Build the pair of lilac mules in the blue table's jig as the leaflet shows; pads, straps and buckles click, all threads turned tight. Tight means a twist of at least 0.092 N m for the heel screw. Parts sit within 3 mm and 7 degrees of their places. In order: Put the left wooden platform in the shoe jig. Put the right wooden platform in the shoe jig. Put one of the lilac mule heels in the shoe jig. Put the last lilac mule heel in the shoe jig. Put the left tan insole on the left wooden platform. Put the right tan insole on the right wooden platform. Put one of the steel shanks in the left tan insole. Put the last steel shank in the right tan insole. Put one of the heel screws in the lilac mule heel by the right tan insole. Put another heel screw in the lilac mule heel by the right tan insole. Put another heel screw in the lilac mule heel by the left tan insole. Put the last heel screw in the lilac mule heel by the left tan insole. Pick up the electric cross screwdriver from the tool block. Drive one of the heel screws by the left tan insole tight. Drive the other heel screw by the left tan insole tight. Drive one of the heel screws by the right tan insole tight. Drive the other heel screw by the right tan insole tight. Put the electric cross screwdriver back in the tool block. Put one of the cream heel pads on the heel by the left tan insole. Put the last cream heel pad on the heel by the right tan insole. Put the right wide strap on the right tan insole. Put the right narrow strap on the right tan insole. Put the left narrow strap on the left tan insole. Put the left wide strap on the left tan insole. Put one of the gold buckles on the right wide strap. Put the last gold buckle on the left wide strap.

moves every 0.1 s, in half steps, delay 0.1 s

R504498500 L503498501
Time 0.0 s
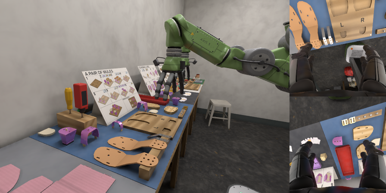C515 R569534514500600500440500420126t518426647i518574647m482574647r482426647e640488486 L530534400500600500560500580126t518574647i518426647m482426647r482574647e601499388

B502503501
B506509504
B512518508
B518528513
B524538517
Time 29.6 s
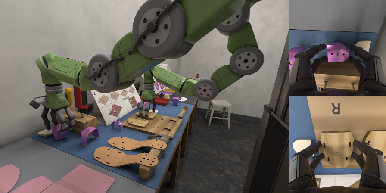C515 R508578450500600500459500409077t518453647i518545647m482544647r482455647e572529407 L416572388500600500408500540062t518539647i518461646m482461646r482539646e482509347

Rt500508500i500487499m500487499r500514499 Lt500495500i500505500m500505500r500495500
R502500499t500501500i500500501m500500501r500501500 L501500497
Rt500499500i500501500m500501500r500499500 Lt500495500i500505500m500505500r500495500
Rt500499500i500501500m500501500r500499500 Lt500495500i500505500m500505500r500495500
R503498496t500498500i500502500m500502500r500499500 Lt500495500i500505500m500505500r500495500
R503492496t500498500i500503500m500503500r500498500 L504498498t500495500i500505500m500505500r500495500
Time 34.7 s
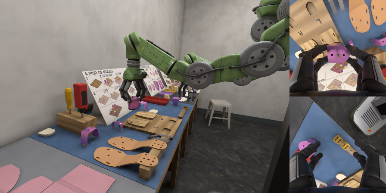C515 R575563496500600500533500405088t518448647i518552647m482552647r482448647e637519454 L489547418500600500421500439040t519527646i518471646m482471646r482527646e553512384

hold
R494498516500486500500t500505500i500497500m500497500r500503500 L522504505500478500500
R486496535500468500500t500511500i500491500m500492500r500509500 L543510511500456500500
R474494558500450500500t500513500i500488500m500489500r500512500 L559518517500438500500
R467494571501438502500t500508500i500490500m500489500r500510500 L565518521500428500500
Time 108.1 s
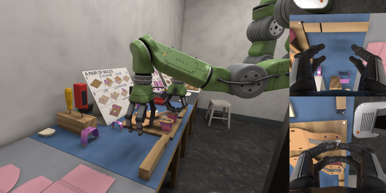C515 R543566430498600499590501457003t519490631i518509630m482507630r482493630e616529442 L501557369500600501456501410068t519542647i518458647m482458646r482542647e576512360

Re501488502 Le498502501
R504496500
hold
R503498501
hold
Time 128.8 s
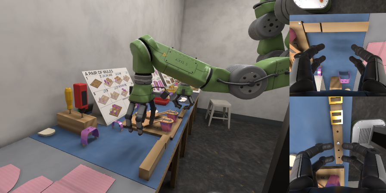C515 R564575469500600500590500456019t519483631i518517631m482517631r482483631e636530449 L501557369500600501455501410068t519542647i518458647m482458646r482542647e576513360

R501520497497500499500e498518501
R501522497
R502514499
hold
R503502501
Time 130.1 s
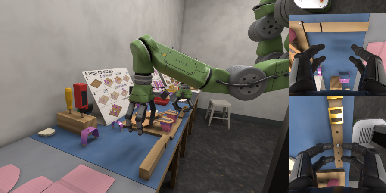C515 R564579468500600500590500456014t519486631i518515631m482515631r482485631e637533449 L501557369500600501455501410068t519542647i518458647m482458646r482542647e575514360

Rt500504500i500494500m500495500r500505500
Ri500494500m500495500r500505500
Rt500503500i500494500m500495500r500505500
Rt500499499i500500499m500495500r500505500
R502502499502500499500t500501498i500496497m500498498r500502498
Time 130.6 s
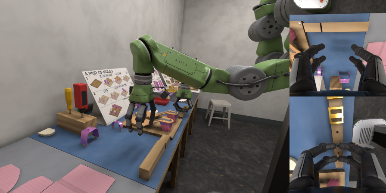C515 R564579468500600500590500456003t519490632i518509632m482508631r482492631e637534449 L501557369500600501455501410068t519542647i518458647m482458646r482542647e575514360

Rt500502498m500498498
R503498501t500503499i500495498m500498498r500502498
R503490501
R503484501
R502476499i500496498
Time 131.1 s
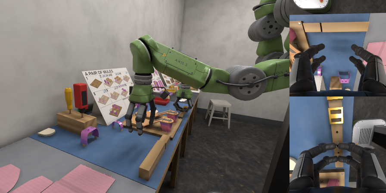C515 R564579468500600501590500456003t519489631i518508631m482507630r482493630e637533449 L501557369500600501455501410068t519542647i518458647m482458646r482542647e575514360

R500472496
R498468481
R497466460
R491468425
R487472396e493484485 Le498502501
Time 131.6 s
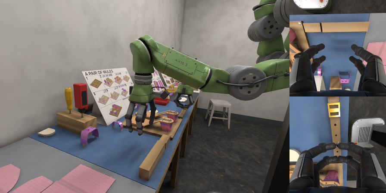C515 R563571463500600501590501456003t519489631i518508631m482507630r482493630e636531449 L501557369500600501455501410068t519542647i518458647m482458646r482542647e575514360

R480476377
R473478371
R459478374
R445478382
R432478393
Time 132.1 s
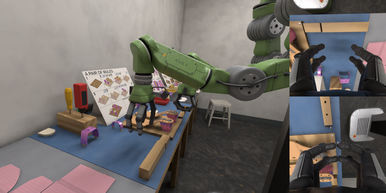C515 R555565431500600502590500456003t519489631i518508631m482507630r482493630e629527444 L501557369500600501455500410068t519542647i518458647m482458646r482542647e575514360

R424480403
R426482417
R434486434
R447492448
R459498459497500504500
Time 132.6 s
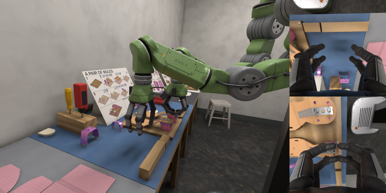C515 R537562410501600501590500456003t519489631i518508631m482507630r482493630e608522433 L501557369500600501455501410068t519542647i518458647m482458646r482542647e575514360

R475504474
R485506487
R494504496
hold
hold
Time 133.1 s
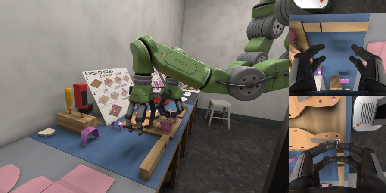C515 R532563404500600500590500456003t519489631i518508631m482507630r482493630e602520430 L501557369500600501455501410068t519542647i518458647m482458646r482542647e576514360

hold
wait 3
R503500501
R504500500503500501500
R506500499507500501500
R505500497507500501500
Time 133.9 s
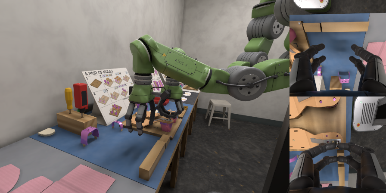C515 R532563404499600501590501456003t519489631i518508631m482507630r482493630e602520430 L501557369500600501455501410068t519542647i518458647m482458646r482542647e575514360

R504500498506500499500
R504500500504500500500
hold
hold
hold
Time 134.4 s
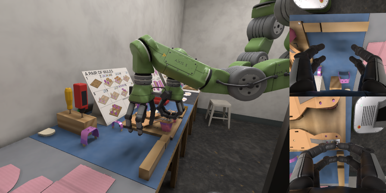C515 R532563404499600506590503456003t519489631i518508631m482507630r482493630e602520428 L501557369500600501455501410068t519542647i518458647m482458646r482542647e575514360

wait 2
R502500499
R501502502
R501504502
R503504501
R503504501
R503506501
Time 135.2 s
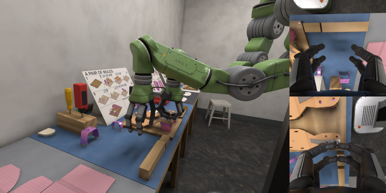C515 R532564404499600506590503456003t519489631i518508631m482507630r482493630e602520428 L501557369500600501455501410068t519542647i518458647m482458646r482542647e575514360

R503506501
R503504501
R503504501
R503504501
R503504501
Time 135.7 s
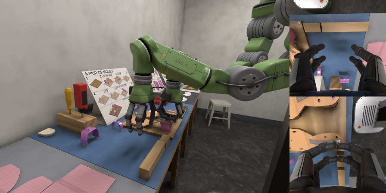C515 R532566404499600506590503456003t519489631i518508631m482507630r482493630e603521428 L501557369500600501455501410068t519542647i518458647m482458646r482542647e575514360

R503504501
hold
R503502501t500503498i500497499
R503502501
hold
Ri500497499
R503500501t500501500i500499500m500499500r500501500
R503498501t500499500i500501500m500501500r500499500
R503496501t500498500m500502500r500498500
Rt500497500i500503500m500502500r500498500
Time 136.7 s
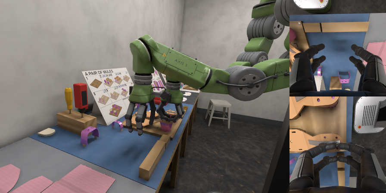C515 R532567404499600506590503456003t519489631i518509631m482507630r482493630e603521428 L501557369500600501455501410068t519542647i518458647m482458646r482542647e575514360

Rt500494500i500507500m500508500r500493500
Rt500496500r500493501
R503492501r500494500
R503484505500498500500r500497500
R503484521499490498500
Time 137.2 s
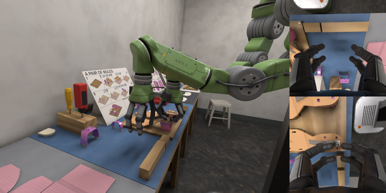C515 R532566404499600506590503456016t519484631i518515631m482515630r482486631e603521428 L501557369500600501455501410068t519542647i518458647m482458646r482542647e575514360

R504488542499478498500
R505490573499464498500
R505488595497450499500
R504486613496442497500
R504484622498436496500
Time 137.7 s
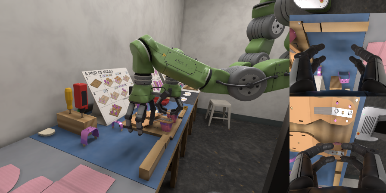C515 R532563417499600504598502479016t519484631i518516631m482516630r482484630e605520435 L501557369500600501455501410068t519542647i518458647m482458646r482542647e575514360

R505482625501434497500
R505482625499434498500
R505482625499434498500
R505482625499432498500
R505484625499432498500
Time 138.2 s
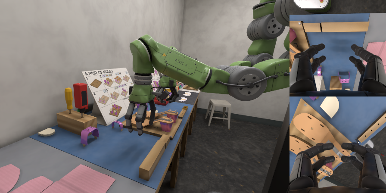C515 R533558449500600501593500536016t519484631i518516631m482516630r482484630e608516447 L501557369500600501455501410068t519542647i518458647m482458646r482542647e575514360

R505482624500434500500
R504482617500438500500
R504484608500442500500
R505488586500454500500
R504490560500468500500
